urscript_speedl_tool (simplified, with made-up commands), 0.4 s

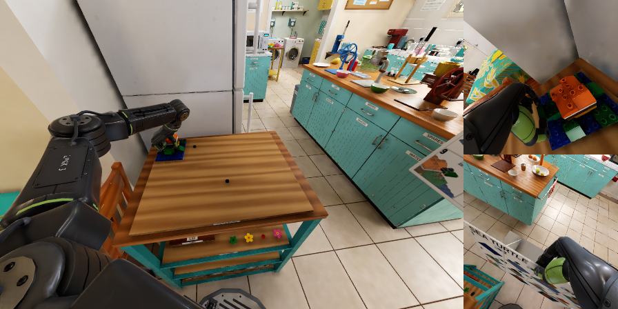R 643 69 131, -35 91 23, 93 32 18, 0, tips 15 40 124, 19 53 125, 4 53 126, -13 52 121, -27 51 109. L -301 459 554, 3 100 4, 99 -3 14, 16, tips 17 -25 107, 18 -67 108, 7 -45 62, -10 -42 56, -22 -42 51. Base. Head 24 41. Camera 1359, 0 66 75, 100 0 0

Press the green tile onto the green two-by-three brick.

right: speedl(in_tool([0.000, 0.000, 0.000, 0.00, 0.00, 0.00]), a=5)
right: rq_move(254)
right: set_thumb([0.000, 0.000, 0.000])
right: set_index([0.000, 0.000, 0.000])
right: set_middle([0.000, 0.000, 0.000])
right: set_ring([0.000, 0.000, 0.000])
right: set_little([0.000, 0.000, 0.000])
left: speedl(in_tool([0.002, -0.001, 0.006, 0.00, 0.00, 0.00]), a=5)
left: rq_move(253)
left: set_thumb([0.002, -0.020, -0.008])
left: set_index([0.004, 0.019, -0.011])
left: set_middle([0.000, 0.000, 0.003])
left: set_ring([0.001, -0.004, 0.001])
left: set_little([-0.001, 0.000, 0.003])
set_base([0.000, 0.000, 0.000])
set_head([0.00, 0.00])
